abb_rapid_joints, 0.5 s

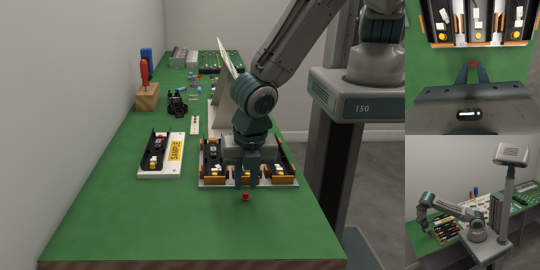R joints 28 56 -26 102 23 35 110, 356 -382 46, -20 -1 -98, -8 100 0, 22. Torso joints 612. Base. Camera 995 -457 446, -91 -3 -40, -2 100 -1
MoveAbsJ [28.3,56.1,-26.4,102.1,23.1,34.9,109.8], vmax, fine, tool0;
g_MoveTo 22.3;
Set_torso [611.7];
Set_base [0.0,0.0,0.0];

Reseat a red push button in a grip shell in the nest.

MoveAbsJ [40.2,50.2,-14.9,108.3,26.9,24.9,94.3], vmax, fine, tool0;
